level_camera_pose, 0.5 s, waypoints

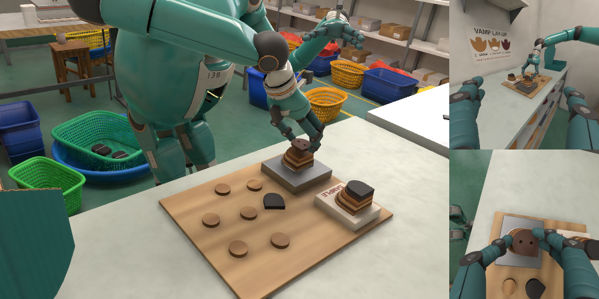R 185 379 675, 43 86 26, 70 -14 -70, 36, tips 0 -27 146, 12 21 146, -12 31 147. L 316 250 1018, -29 7 -95, -95 4 29, 126, tips 0 75 145, 12 -74 147, -12 -74 147. Base. Camera 482, 3 52 85, 100 -5 0
R546595419543586526570486430036t500500500i500500500m500500500 L579562504471507405405504529126t500500500i500500500m500500500 B500500500

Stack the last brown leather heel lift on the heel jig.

R546596419543586527570488430033t500502499m500498500 B499500500
